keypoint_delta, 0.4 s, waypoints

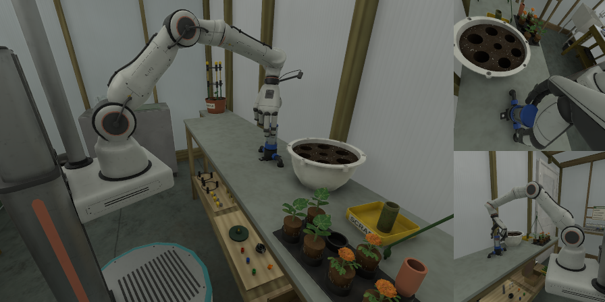R 205 298 925, 11 94 33, -33 34 -88, 65, tips 21 23 177, 33 110 178, 9 109 178, -14 57 91, -31 56 82. Base. Camera 455, -1 41 91, 100 2 0

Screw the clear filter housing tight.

R537501505357502477497498500t500500500i500499500m500500500r500500502l501500503 B500500500
